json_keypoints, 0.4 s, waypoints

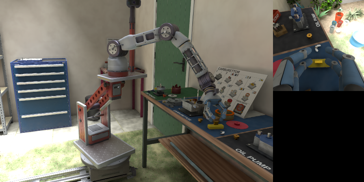R 1001 104 66, 60 -41 -69, -57 -82 0, 36, tips 18 -26 147, 18 26 147, -18 26 147, -18 -26 146. Base. Camera 1515 -885 473, -75 62 -25, 63 77 1
{"arm": {"points": [929.6, 153.5, 148.5, 1017.3, 126.8, 66.1, 985.1, 80.7, 66.0], "thumb": [18.4, -26.2, 146.7], "index": [18.4, 26.0, 146.7], "middle": [-18.4, 26.3, 146.6], "ring": [-18.4, -26.0, 146.5]}, "base": [0.0, 0.0, 0.000]}

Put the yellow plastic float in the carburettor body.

{"arm": {"points": [929.8, 153.7, 136.4, 1017.6, 126.9, 54.2, 985.6, 81.0, 54.0], "thumb": [18.4, -25.3, 146.7], "index": [18.4, 25.0, 146.7], "middle": [-18.4, 25.3, 146.5], "ring": [-18.4, -25.4, 146.5]}, "base": [-0.1, -0.2, 0.000]}
